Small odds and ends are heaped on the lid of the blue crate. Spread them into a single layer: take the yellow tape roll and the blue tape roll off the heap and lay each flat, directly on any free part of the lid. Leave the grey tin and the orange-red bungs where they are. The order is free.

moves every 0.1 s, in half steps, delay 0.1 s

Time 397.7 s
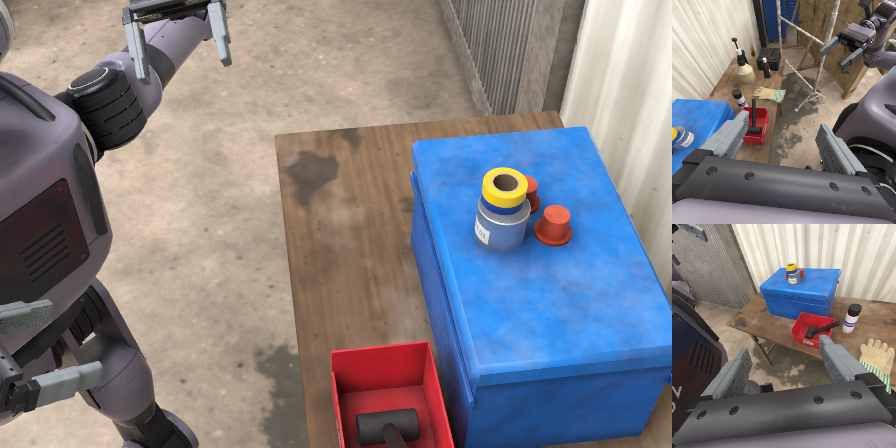C548 R429699389566546559566501425094e363728320 L453675473521553418403519487094e442708556

hold
L514504501500496500500
L534512500500488502500
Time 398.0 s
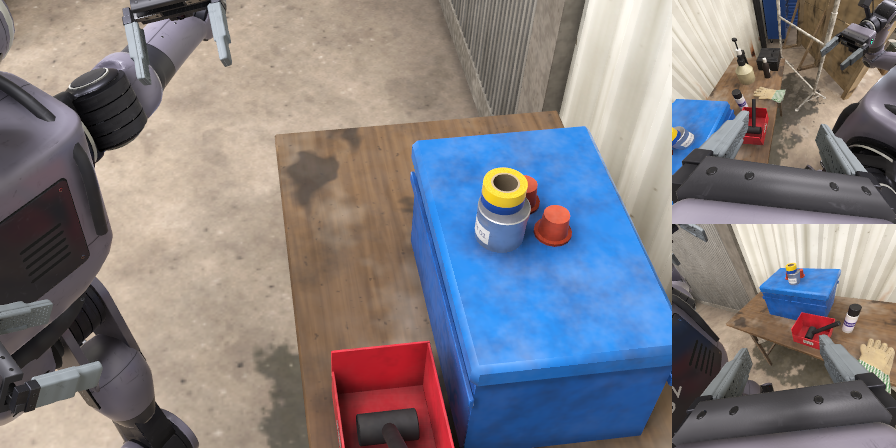C548 R429699389566546559566501425094e363728320 L454675473522553418403519486094e442708556

L556518498498478504500
L576524498499470506500
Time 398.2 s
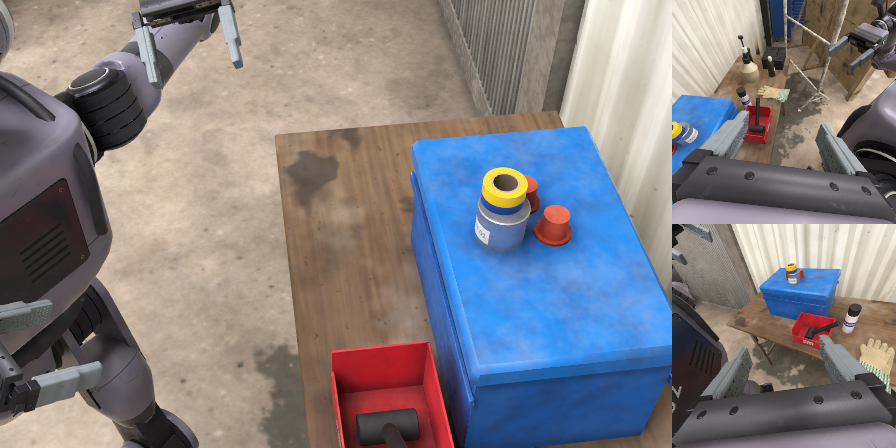C548 R429699389566546559566501425094e363728320 L459677473526553419403518481094e441708557

L589526501499466506500
L593528500497462506500
